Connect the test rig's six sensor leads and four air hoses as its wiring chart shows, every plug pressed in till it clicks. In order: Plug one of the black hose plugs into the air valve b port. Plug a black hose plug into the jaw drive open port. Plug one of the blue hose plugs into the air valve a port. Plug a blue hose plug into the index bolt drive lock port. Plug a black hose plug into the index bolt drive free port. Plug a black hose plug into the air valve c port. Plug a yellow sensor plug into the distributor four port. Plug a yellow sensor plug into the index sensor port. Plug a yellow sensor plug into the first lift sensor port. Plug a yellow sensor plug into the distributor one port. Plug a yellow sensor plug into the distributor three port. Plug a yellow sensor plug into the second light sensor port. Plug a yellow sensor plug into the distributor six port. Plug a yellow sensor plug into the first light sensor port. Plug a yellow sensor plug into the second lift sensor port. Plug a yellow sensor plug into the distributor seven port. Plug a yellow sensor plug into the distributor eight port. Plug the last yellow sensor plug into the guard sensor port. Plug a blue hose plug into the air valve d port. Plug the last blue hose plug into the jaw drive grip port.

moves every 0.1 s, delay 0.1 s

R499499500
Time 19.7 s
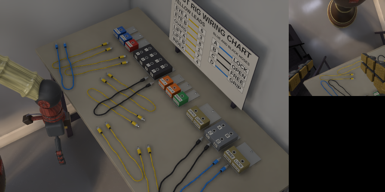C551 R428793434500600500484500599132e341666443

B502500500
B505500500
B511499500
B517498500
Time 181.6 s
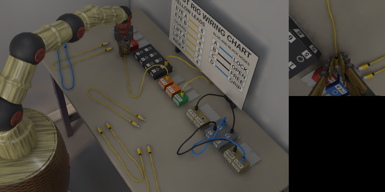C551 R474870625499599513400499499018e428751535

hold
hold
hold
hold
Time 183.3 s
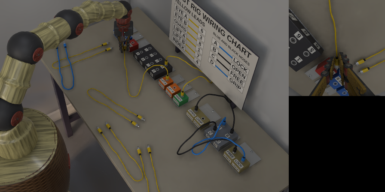C551 R474863625499599513400499499013e428746534

hold
R500490499497497497500
R502483499493493493500
R503478499489489489500
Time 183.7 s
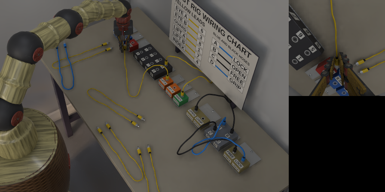C551 R475861625502599511400502496013e427746534

R504479499487486487500
R505479499485483485500
R507481498484482483500
R507483498485481482500
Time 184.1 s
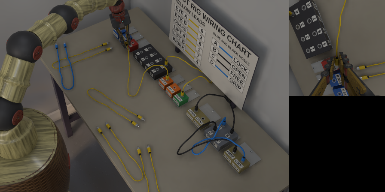C551 R477853625520598494405517472013e423745539

R507485498486481482500
R507486497486481481500
R507487496487481481500
R506488496488480481500
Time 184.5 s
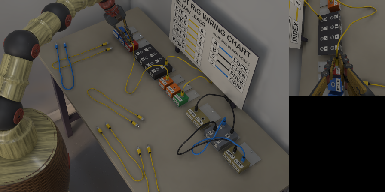C551 R481848625547587483423530443013e415746544

R506489496489480481500
R507489496489480480500
R507490496489479480500
R507490496490479481500
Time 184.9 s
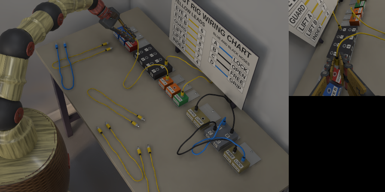C551 R484844624572568488453536419013e408745543

R508490495491479481500
R509490494491479481500
R510491495491478481500
R512491495492478481500
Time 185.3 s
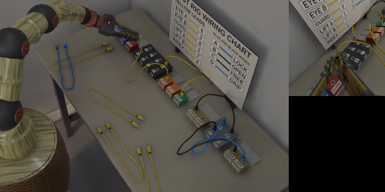C551 R488840622589546505489531405013e404744538

R514493495492478481500
R516495497492478482500
R518498499492479483500
R518504502492480485500
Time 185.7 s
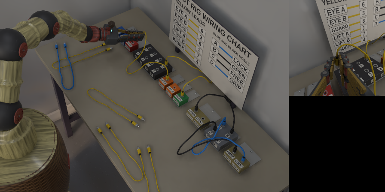C551 R494838621592525530526517405013e406745531

R517510505493481488500
R515516506494483491500
R512520505495487493500
R508520503497492496500
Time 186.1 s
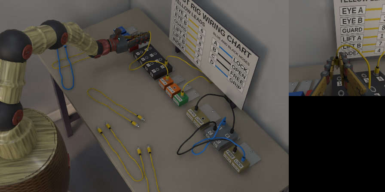C551 R502844624585514550551501414013e413752527

R504520501
R501515499
R499509498
R499503498
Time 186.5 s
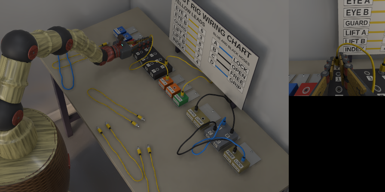C551 R503852625583513554555499416013e417760527

hold
Re498513497
Re499512497
hold
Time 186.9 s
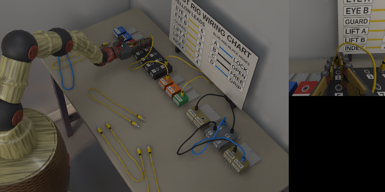C551 R503853625583514554555499416013e417762527

hold
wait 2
R501500498500500499500
R502503497499500498500
R501504497
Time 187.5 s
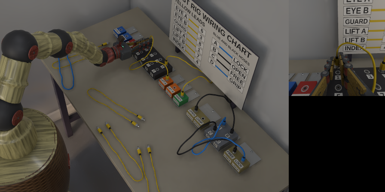C551 R504854625583513554554498416013e416763526

R499503498
R498502499
R499502499
R499502499
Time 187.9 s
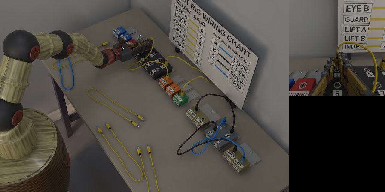C551 R504856625583513554555497416013e417765527

R499502498
R499503499
R499505499
R499507498
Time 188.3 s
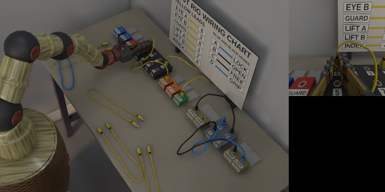C551 R504857625583512554554497416013e417767527

R499508498500500501500
R498510498
R498511498
R498511498
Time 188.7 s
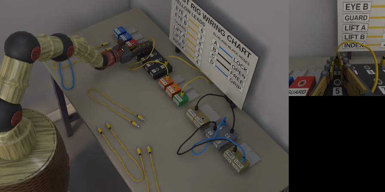C551 R504858625584511553554497416013e417769528

hold
R499502498
R499498498
R499497498
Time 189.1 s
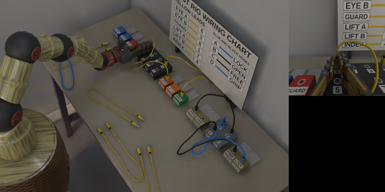C551 R504859625584512553554497416013e417770528

hold
hold
R499498498500500500512
hold
hold
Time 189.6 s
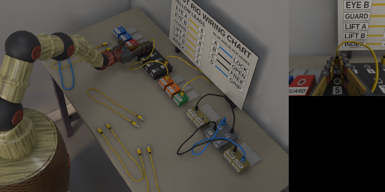C551 R504859625584512554554497416013e417768528

hold
hold
hold
R494495496
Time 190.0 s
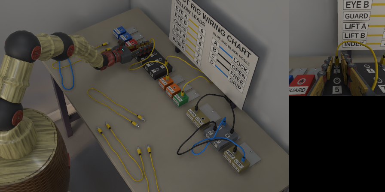C551 R504859624583513554554497416025e417768528

R484493490
R476485484502502502500
R473474481506504506500
R476465483511508510500
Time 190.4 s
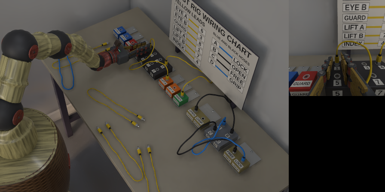C551 R498857621584513553554498416025e414763526

R481466486515512514500e480471492
R485469490517514517508
R487472492518516518500
R487475492517516518500
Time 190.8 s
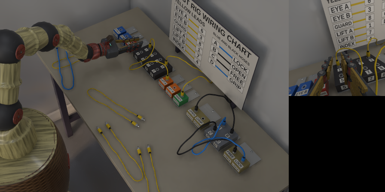C551 R490843615588520544539525411025e406748522

R486477494517516517500
R485480496518517517500
R482484498518517517500
R481488501517518517500
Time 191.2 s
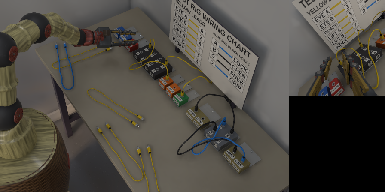C551 R484835613590532530509553416033e400738520

R480493503517518517500
R481498505517518517500
R481501506516519517500
R482502507516519517500
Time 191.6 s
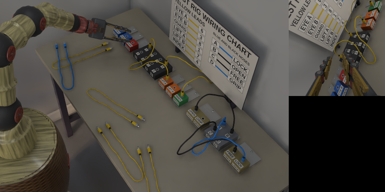C551 R476832614586547518475571434033e397732522

R483504507516520516500
R485505507515520515500
R486506508514520515500
R486507507514521515500
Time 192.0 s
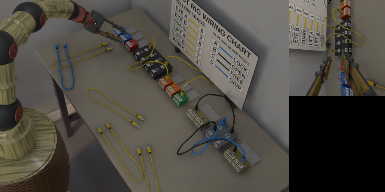C551 R469835618577563507443574464033e397732527

R486507507514522515500
R486507508514522514500
R487508508513522514500
R487509507513522514500
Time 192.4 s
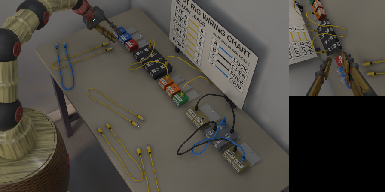C551 R464839622563577499423563500033e399734532

R487508507513522513500
R486508508513522513500
R485510508512522514500
R486511509512523514500
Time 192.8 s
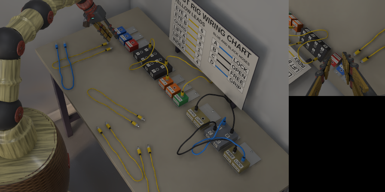C551 R458843626546589496418544537033e402736535

R487513508511523513500
R487515508511523513500
R488518507511522513500
R491520505510520512500
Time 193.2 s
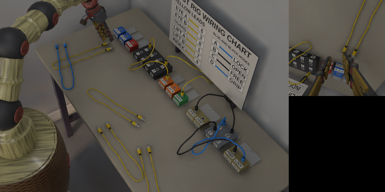C551 R453850630528596499431521569033e406740538

R495520502508517510500
R498518500506513507500
R500514499504509505500
R499508498503505503500
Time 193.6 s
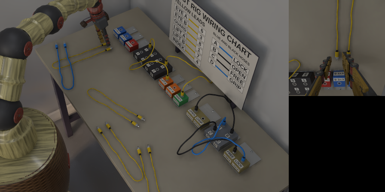C551 R450859632514599505450503586033e409745538

R499503498
hold
hold
Re501515503
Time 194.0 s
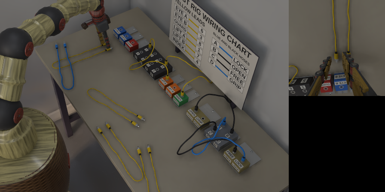C551 R450861632512599507453500589033e410746538

Re501514503
hold
hold
R499502498
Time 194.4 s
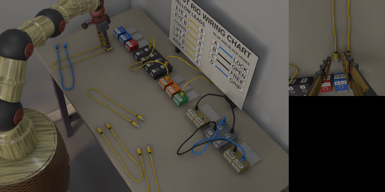C551 R450862632512599506453500588033e410748537

R499508497
R499513496
R499513498500499500500
R499512498
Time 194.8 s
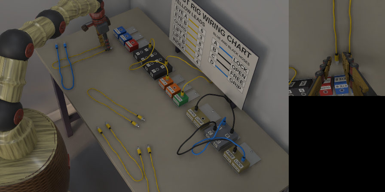C551 R450865632512599506453500588033e410749537

R499509498500500500500
R499506498
R499503499
hold
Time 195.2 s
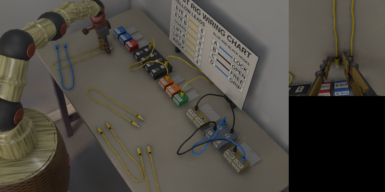C551 R450870632512599506453500588033e411752538

hold
hold
R500501498500500500467
hold
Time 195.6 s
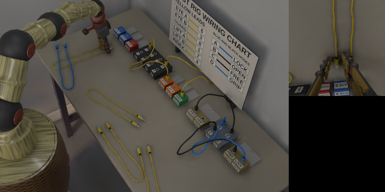C551 R450870632511599507453500588033e411753539

hold
hold
hold
R500501498499500499500
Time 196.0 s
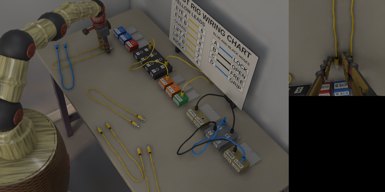C551 R450870632511599507453499588029e411753538

hold
R499500497
hold
hold
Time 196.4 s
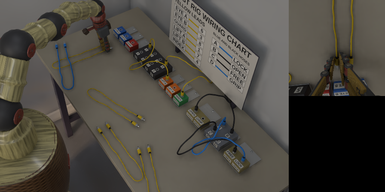C551 R450870632511599506453500588013e411753539

R499499497
R499496497
R499491497
R499485499
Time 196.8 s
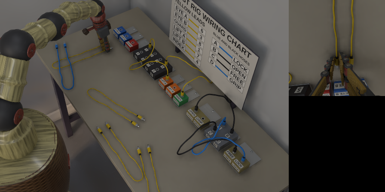C551 R450870632511599506453500588013e411753539

R499481499
R499483498
R499486498
hold
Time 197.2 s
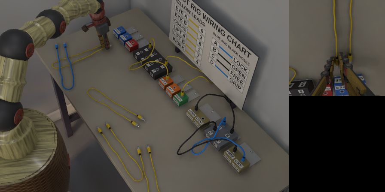C551 R450865631512599506453500588013e411749538

R500495500
hold
hold
hold
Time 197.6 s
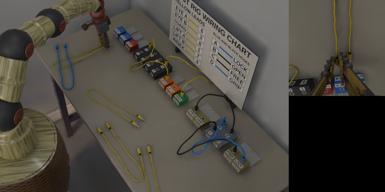C551 R450863632511599506453500588013e411748538

hold
R502488496498496497500
R505478495495492495500
R508469493492487492500
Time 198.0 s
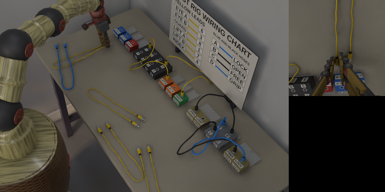C551 R451860631514599505449503586013e410747537

R511468491489483489500
R514470490487480487500
R516473489486479486500
R517477489485478486500
